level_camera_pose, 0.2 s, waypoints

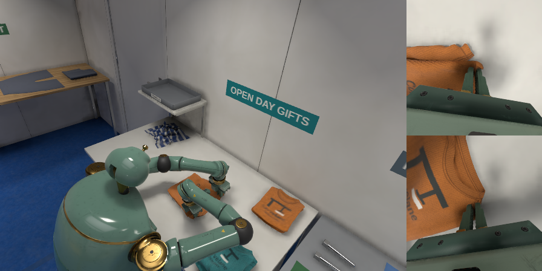R 10 977 742, 17 97 15, 57 2 -82, 7. L 145 979 878, 14 98 12, 70 -1 -71, 7. Base. Camera 997, 3 56 83, 100 -5 0
R503744436517597515557502418007 L536745470514598512570499429007 B500500500

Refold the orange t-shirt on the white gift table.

R503745435518597514557502418006 L536746470514598512570499429005
